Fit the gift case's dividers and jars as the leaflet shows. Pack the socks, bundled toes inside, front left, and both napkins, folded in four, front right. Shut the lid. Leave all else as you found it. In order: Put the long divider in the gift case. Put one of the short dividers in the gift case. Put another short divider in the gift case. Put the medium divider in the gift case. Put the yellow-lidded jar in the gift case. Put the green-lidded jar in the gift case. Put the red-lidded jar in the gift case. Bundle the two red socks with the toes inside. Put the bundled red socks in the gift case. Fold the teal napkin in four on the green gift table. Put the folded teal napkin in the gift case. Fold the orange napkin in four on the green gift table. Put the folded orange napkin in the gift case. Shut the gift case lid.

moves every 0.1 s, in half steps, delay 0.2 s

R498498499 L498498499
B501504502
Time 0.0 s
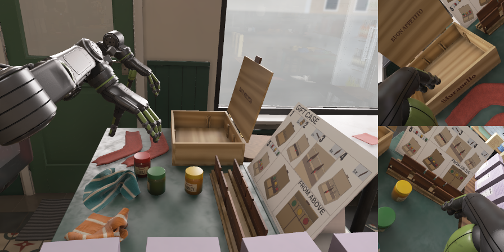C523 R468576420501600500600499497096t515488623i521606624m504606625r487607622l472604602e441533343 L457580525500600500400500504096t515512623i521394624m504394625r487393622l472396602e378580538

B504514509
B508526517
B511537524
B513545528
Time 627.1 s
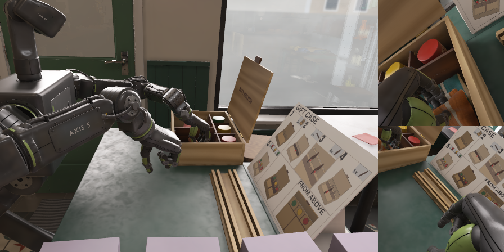C523 R486591404491598515587500549019t515523624i515571626m506544574r490541566l478539559e424554323 L516626501500600500403500475009t515464623i521441625m504440625r488444622l473442609e448584559

Li500501500
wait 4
L497502501
L497508501
L497512501
L497510501
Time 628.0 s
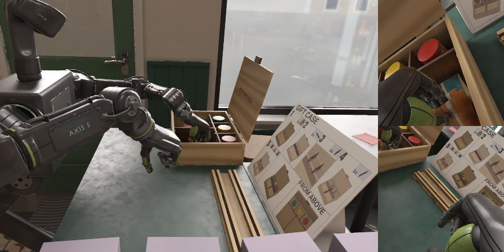C523 R486591404491598515587500549019t515523624i515571626m506544574r490541566l478539559e424554323 L516626501500600500403500475009t515465624i521441625m504440625r488446622l472444609e448585559

L497510501
L496510499
hold
L497502501
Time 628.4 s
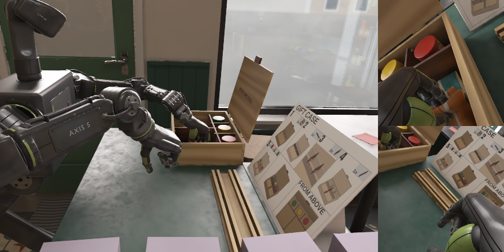C523 R486591404491598515587500549019t515523624i515571626m506544574r490541566l478539559e424554323 L516629501500600500403500475009t515465624i521441625m504440625r488446622l472444609e448586559

hold
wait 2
L499504502
L499506502
L497506501
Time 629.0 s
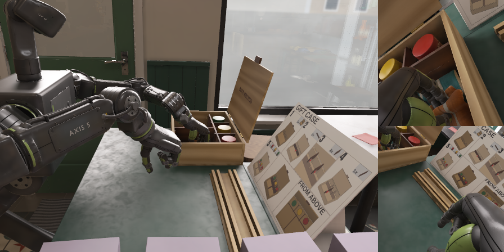C523 R486591404491598515587500549019t515523624i515571626m506544574r490541566l478539559e424554323 L516630501500600500403500475010t515465624i521441625m504441625r488446622l472444609e447586559

L497504501
L497506501
hold
L497508501
hold
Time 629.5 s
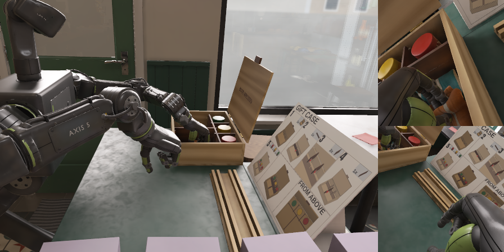C523 R486591404491598515587500549019t515523624i515571626m506544574r490541566l478539559e424554323 L516631501501600500403501475010t515465624i521441625m504441625r488446622l472444609e447587559

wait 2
Lt500504501i500496501m500496501r500494500l499495501
Lt500512501i500488501m500489501r500485500l499486501
L494508501t500516501i500484500m500485501r500481500l500482500
Lt500517500i500486499m500486500r500488500l501488500
L494506501t500515500i500490499m500490500r500491500l501491499
L494506501t500513499i500493499m500493499
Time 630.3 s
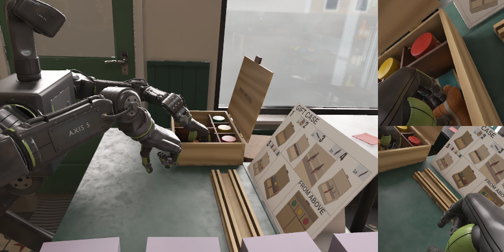C523 R486591404491598515587500549019t515523624i515571626m506544574r490541566l478539559e424554323 L516631501501600500403501475025t515471624i521431626m504431626r488432622l472431610e447587559

L494504501t500510500r500496500
L494504501t500508500r500497500
Lt500501501m500497501r500501500l500502500
L496506502t501490500i500503501m500501501r500502500
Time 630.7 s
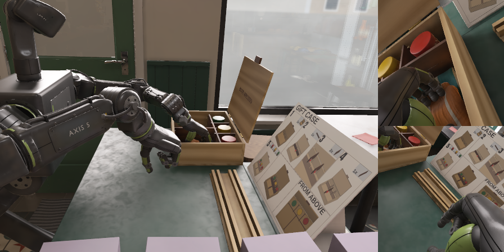C523 R486591404491598515587500549019t515523624i515571626m506544574r490541566l478539559e424554323 L515631501500600500403500475046t515483623i521422625m504422625r488424622l472422609e447587559

L494508501t501483498i500507500m500503500
Lt501481497i500509500m500504500
Li500508499m500504499r500502500l500502500
Lt501495500i500505500m500504500r500504500l500503500
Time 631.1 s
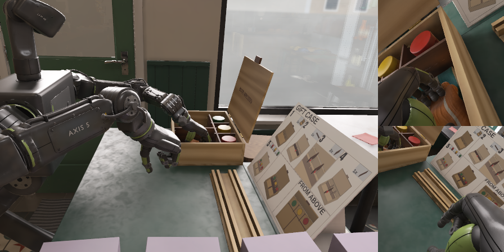C523 R486590404491598515587500549019t515523624i515571626m506544574r490541566l478539559e424554323 L514631501500600500403501475041t515479624i521423625m504422625r488425622l472424609e447587559

Lt500501501r500505500l500504500
Lt500503502i500502500r500504500l500504500
Lt500504502r500503500l500503500
Lt500504501r500502500l500502500
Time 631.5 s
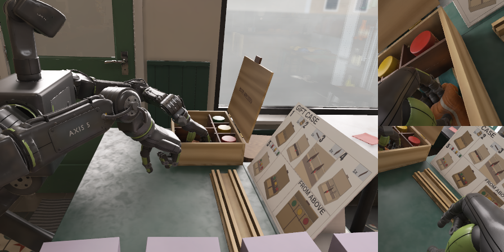C523 R486591404491598515587500549019t515523624i515571626m506544574r490541566l478539559e424554323 L515631501501600500403501475026t516468622i521427625m504427624r488429622l472427609e447588559

Lt500505501m500501501r500502500l500502500
Li500501500
Lt500510502i500496501m500496501r500495501l500495501
L493508500t500520502i500487501m500487501r500483501l500487501
Lt500526501i500482500m500481500r500477500l500480499
Lt500525500i500483499m500483500l500482497
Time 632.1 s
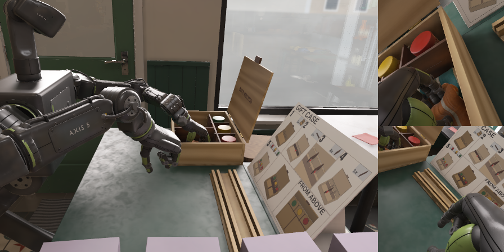C523 R486591404491598515587500549019t515523624i515571626m506544574r490541566l478539559e424554323 L515631501501600500403501475030t515471623i521427625m504427625r488431622l472429610e447588559

R499498502 L496510499t500523499i500488499m499487499r500488498
L493508500500502500500t501521498i500492499m499490499r500493498
Lt501519498i500493499r500495499
L494508501500500500500t501516498m500494500
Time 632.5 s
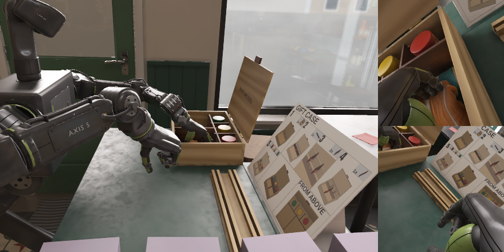C523 R486591404491598515587500549019t515523624i515571626m506544574r490541566l478539559e424554323 L514631500501600500403501475066t514491625i521409625m504410625r488409622l472407608e447588559

Lt501513498i500501501r499498500
Lt501505499i500504501m500498501r499504500l501503501
L496508499t501489501i500507501m500503501r500507501l501504501
L496508499t500478502i500509501m500506501r500507501
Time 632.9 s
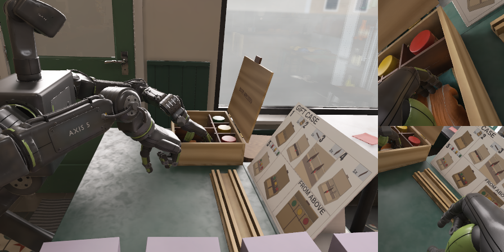C523 R486591404491598515587500549019t515523624i515571626m506544574r490541566l478539559e424554323 L514632500501600500403501475086t515505624i521403625m504405624r488404621l472406607e447588559

L494508501t500477502i500510501m500507501
L494510501t500484500i500508500m500507500r500503500l500502501
Lt501492500r500504500l500503501
Lt501497499m500505500r500506500l500505500
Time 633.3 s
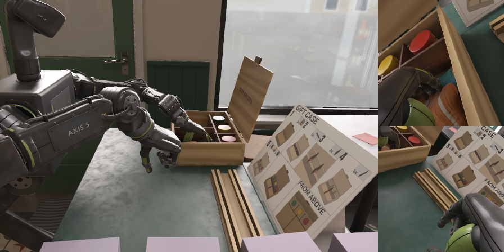C523 R486590404491598515587500549019t515523624i515571626m506544574r490541566l478539559e424554323 L513631500502600500403502475067t515492625i521412626m504408625r487411622l473410609e446588559

Li500503500m500506501r500507500l500507500
Lt500504500i500501500m500504501r500506500
Lt500503500m500504501r500505500l500503500
Ll500502500
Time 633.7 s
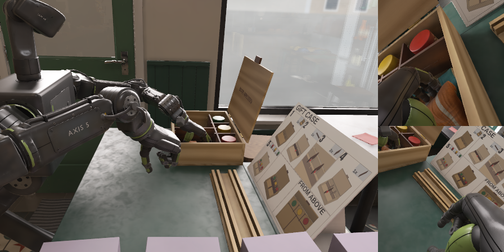C523 R486590404491598515587500549019t515523624i515571626m506544574r490541566l478539559e424554323 L513632500502600500403502475058t515487624i521416626m504413624r487417622l473416609e446588559

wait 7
L493504500l500499500
L493494500r500498500l500497500
L496478499m500502500r500495500l500494500
L499462502i500499500r500495500
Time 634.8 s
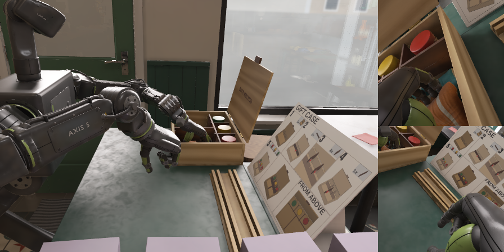C523 R486591404491598515587500549019t515523624i515571626m506544574r490541566l478539559e424554323 L513631500502600501403502475060t515490624i521416626m504414625r487421622l473420609e446588559

L498450503499500502500l500497500
L495446508
L495448516499504502500r500499500
L494452524500506500500
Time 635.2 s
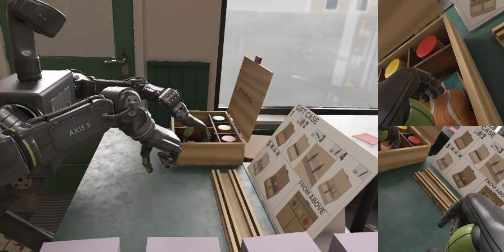C523 R486591404491598515587500549019t515523624i515571626m506544574r490541566l478539559e424554323 L513625501500600500403500475059t515490624i521416626m504416625r487416622l473413609e447585560

L492454531500506500500e482470524
L491458532500506500500e480472523
L489460531500506500500
L491464528500506500500
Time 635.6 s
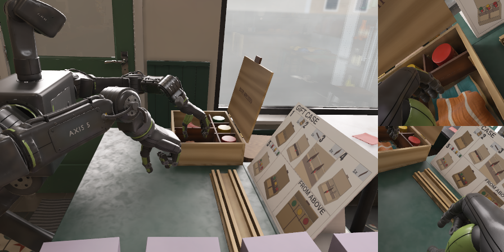C523 R486591404491598515587500549019t515523624i515571626m506544574r490541566l478539559e424554323 L512614505500600500402500479060t515490624i521416626m504416625r487415622l472413609e444579563

L494476520500504500500
L496482514
L496490507500502500500
hold
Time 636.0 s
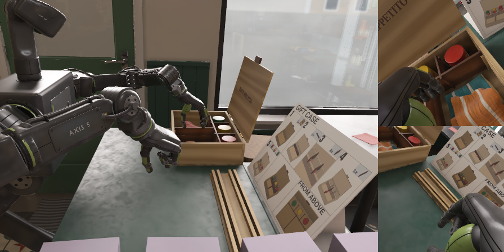C523 R486591404491598515587500549019t515523624i515571626m506544574r490541566l478539559e424554323 L510607511500600500401500483060t515490624i521416626m504416625r487415622l472413609e441576567

hold
hold
Lt500503500i499497500m500505499r500501500
Lt500509501i498490501m500521490r500516495l500505501
Lt500516500i496483499m501534472r502538477l504529495
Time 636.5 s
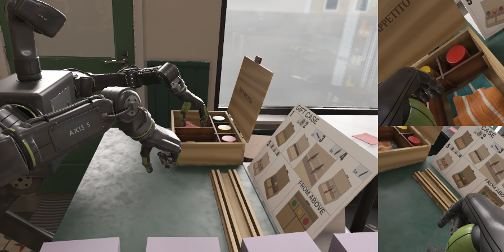C523 R486591404491598515587500549019t515523624i515571626m506544574r490541566l478539559e424554323 L510606512500600500401500484060t515490624i521415626m504416625r487415622l472413609e440576568

Lt501517499i496484498m502531458r502540458l507548473
Lt501512498m501517467r500524456l505537456
Lm500505480r501507474l501515459
Lt500502499m501501491r501501491l500499480
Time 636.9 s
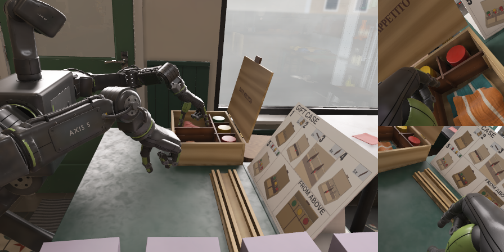C523 R486591404491598515587500549019t515523624i515571626m506544574r490541566l478539559e424554323 L510606512500600500401500484067t515506625i517398625m505451595r489454597l477447602e440576568

Li499498499r501500498l501499495
Lr500499495l501499497
hold
Li500497499r500500498l500500498
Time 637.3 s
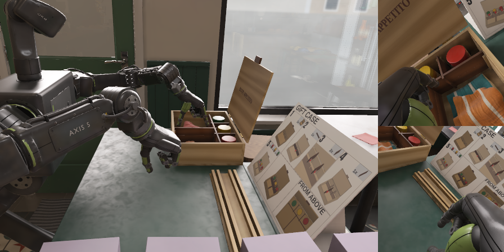C523 R486591404491598515587500549019t515523624i515571626m506544574r490541566l478539559e424554323 L510606512500600500401500484070t515512623i515397625m506456574r490460570l479461562e440576568

Lt500496501i500502500r500500499
L499498497498500499500t500482502i500512501
L501498491
L504500483496502499500t500487500i500508499
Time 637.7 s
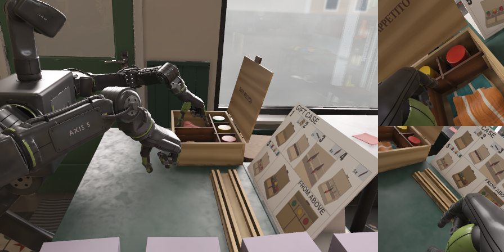C523 R486591404491598515587500549019t515523624i515571626m506544574r490541566l478539559e424554323 L510606512500600500401500484066t515509623i515400626m506456574r490460566l479461560e440576568

L505500477494502498500t500489499i500508499
L505502470492502497500t500494500i500511500
L506502466491502499500t500494500i500505500
L507502464491502499500t499500500
